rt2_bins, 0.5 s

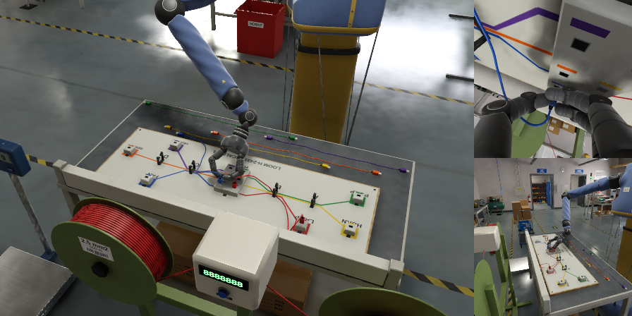R 795 -422 70, 71 -31 -63, 14 94 -31, 0, tips 0 -15 163, 15 -3 156, -15 14 161. Base. Camera 1975 -196 1184, -76 -11 -64, -13 99 0

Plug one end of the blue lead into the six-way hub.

0 128 126 127 135 122 138 255 128 129 127 128 128 128 128 129 129 128 128 128
